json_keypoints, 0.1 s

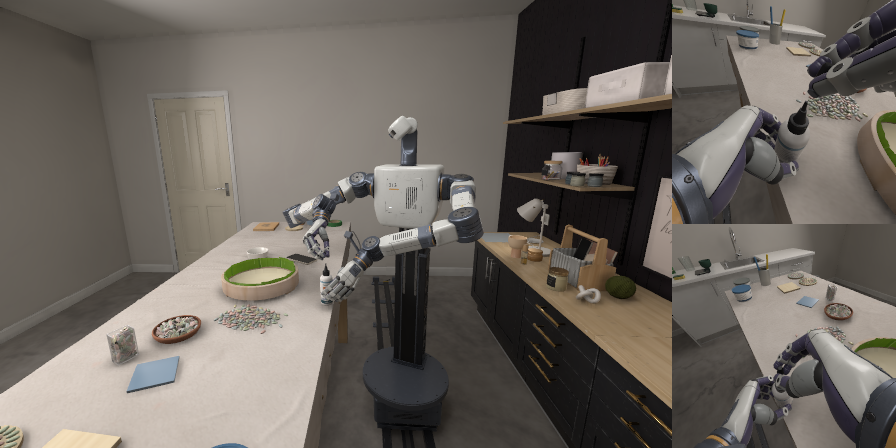R 581 -163 179, 30 57 -76, 89 -46 0, 4, tips 15 37 124, 24 55 125, 6 56 125, -10 42 56, -22 42 51. L 586 -151 51, 16 -70 -70, -98 -22 0, 37, tips 15 -19 124, 21 -71 126, 4 -71 126, -12 -64 122, -28 -66 109. Base. Camera 1510 325 543, -88 -42 -24, -42 91 -2
{"right": {"points": [545.6, -231.3, 271.0, 570.6, -157.2, 179.2, 591.5, -168.0, 179.2], "thumb": [15.0, 36.9, 124.2], "index": [24.3, 55.4, 125.3], "middle": [6.2, 55.6, 125.4], "ring": [-10.0, 42.3, 56.0], "little": [-21.8, 41.6, 50.7]}, "left": {"points": [566.6, -67.0, 134.2, 557.9, -157.4, 50.7, 613.6, -144.7, 50.7], "thumb": [14.9, -18.9, 124.4], "index": [21.0, -71.1, 125.7], "middle": [3.8, -70.9, 125.6], "ring": [-12.3, -63.8, 121.7], "little": [-28.1, -65.9, 109.3]}, "base": [0.0, 0.0, 0.000]}

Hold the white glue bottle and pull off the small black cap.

{"right": {"points": [521.7, -264.2, 276.1, 552.3, -194.0, 183.2, 569.2, -204.5, 183.0], "thumb": [16.2, 47.6, 120.9], "index": [22.9, 49.8, 123.4], "middle": [5.6, 51.0, 122.6], "ring": [-10.5, 41.8, 56.7], "little": [-21.4, 41.6, 50.6]}, "left": {"points": [566.4, -67.1, 134.2, 558.7, -157.2, 50.7, 612.5, -145.0, 50.8], "thumb": [14.9, -17.9, 124.4], "index": [21.0, -72.1, 125.7], "middle": [3.8, -71.9, 125.6], "ring": [-12.3, -64.8, 121.7], "little": [-28.1, -66.9, 109.3]}, "base": [0.2, 0.1, 0.000]}
